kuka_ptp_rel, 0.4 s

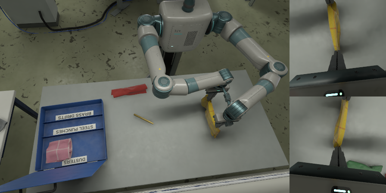R joints 90 0 -90 100 89 -87 100, 477 145 1012, 0 5 -100, 0 -100 -5, 2. L joints 90 27 -90 88 89 -93 -119, 663 144 1013, 0 5 -100, 0 100 5, 2. Torso joints 757. Base. Camera 939 -376 2045, -45 8 -89, 12 99 4

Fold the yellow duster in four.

R: PTP_REL {A1 -1.10, A2 4.03, A3 0.30, A4 3.89, A5 -0.86, A6 1.31, A7 -0.20}
R: GRIP(0.0)
L: PTP_REL {A1 -0.27, A2 -3.30, A3 -0.50, A4 -1.69, A5 -0.68, A6 -0.71, A7 1.55}
L: GRIP(0.0)
